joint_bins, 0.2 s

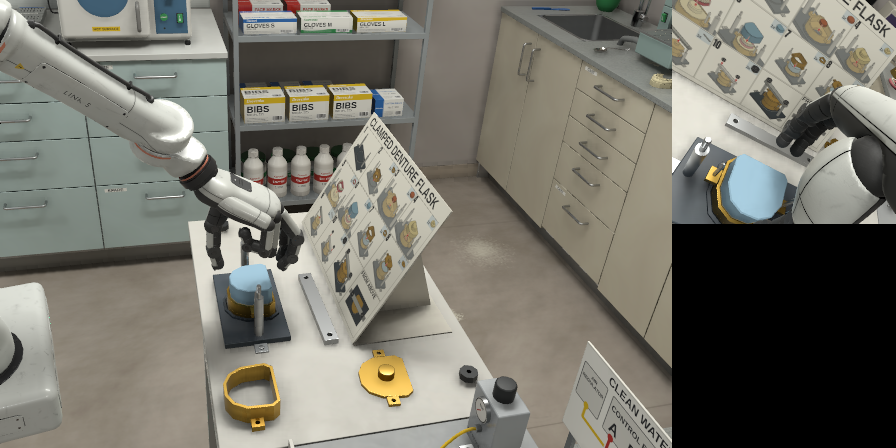R joints -14 -5 136 -55 26 64, 532 71 119, 1 1 -100, 97 -25 1, 92, tips 21 9 177, 34 123 178, 9 123 178, -14 57 91, -30 56 83. Torso joints 522. Base. Camera 225 -909 824, 37 77 -52, 91 -40 6

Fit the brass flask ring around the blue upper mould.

120 123 118 117 179 151 173 128 128 128 128 128 128 128 128 128 128 128 130 128 128 128 128 128 128 128
